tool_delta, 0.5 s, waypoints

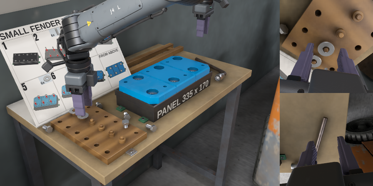R 258 399 1245, 0 100 0, 54 0 84, 40. L -173 467 766, 0 100 0, -22 0 -98, 45. Base. Camera 511, -1 48 88, 100 1 0

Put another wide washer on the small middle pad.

R500500500 L496500516500500500500 B500500500
